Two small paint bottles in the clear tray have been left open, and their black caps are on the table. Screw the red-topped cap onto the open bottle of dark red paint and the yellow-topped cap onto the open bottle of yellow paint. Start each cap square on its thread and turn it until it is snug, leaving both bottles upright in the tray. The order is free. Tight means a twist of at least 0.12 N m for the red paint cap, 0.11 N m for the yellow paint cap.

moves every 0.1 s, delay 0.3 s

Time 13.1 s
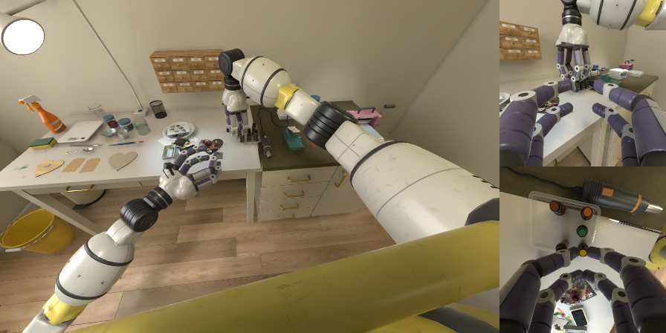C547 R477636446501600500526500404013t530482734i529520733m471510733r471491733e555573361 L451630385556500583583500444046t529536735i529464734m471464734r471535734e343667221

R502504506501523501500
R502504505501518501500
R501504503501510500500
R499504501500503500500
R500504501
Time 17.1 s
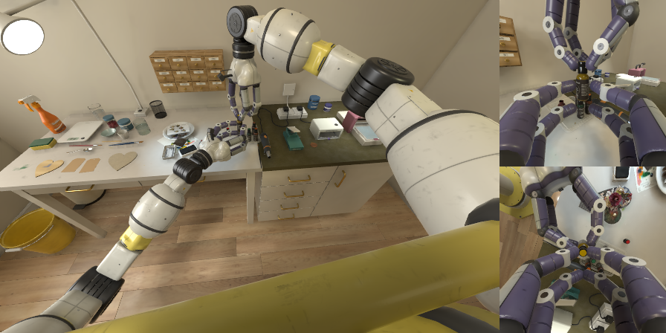C547 R489604436499600498444501583013t530482733i529520733m471510733r471491733e578546364 L481625430557500582582500443029t529528733i529473733m471473732r471527732e374663266

R500500500i501474489
Ri501474489
Ri501474489 L500501500
Ri501474489
Rt499520491i501472488m500473486r500528486 Lt500497500i500503500m500503500r500497500
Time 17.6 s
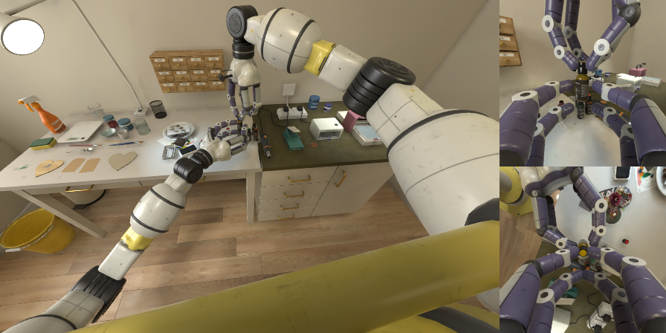C547 R489604436499600500444500583013t530482733i529520733m471510733r471491733e579546364 L482625430556500583583500444039t529532734i529467734m471468734r471532734e375664266

Rt499521490i501471488m500472485r500528485 Lt500496500i500505500m500504500r500496500
Ri501471488r500529485 Lt500496500m500505500r500496500
Ri501471487 Lt500496500i500505500m500505500r500496500
Ri501471487 Lt500496500i500505500m500504500r500496500
Ri501471487 Lt500496500i500505500m500505500r500496500
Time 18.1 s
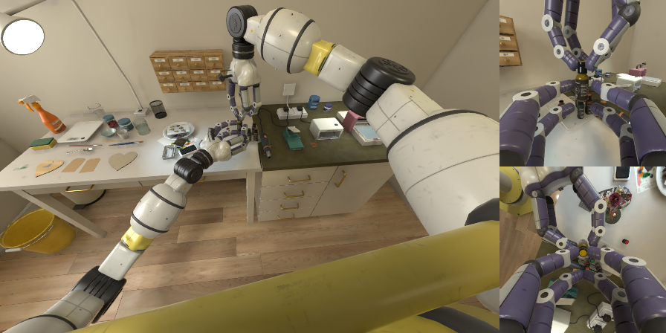C547 R489604436499600500444500583013t529482733i529520734m471510733r471491733e579546364 L482625430556500583583500444034t529530734i529470734m471470734r471530734e375664266

Ri501471487 Lt500496500i500499500m500504500r500496500
Ri501471487 Lt500501500i500499500m500505500r500496500
Ri501471487 Lm500505500r500496500
Lm500505500r500496500
Lm500505500r500496500
